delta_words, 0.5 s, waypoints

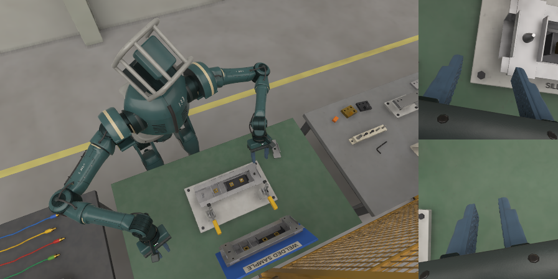R -144 1050 48, 26 91 -34, -79 -1 -62, 25. L 291 1131 479, 16 88 -44, -94 1 -33, 58. Base. Camera 2067, 3 89 46, 100 -3 0

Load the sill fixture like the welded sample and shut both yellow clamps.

R right 0 L right 116 down 56 away 116 tipaway 3 cw 9 tipleft 1 B500500500
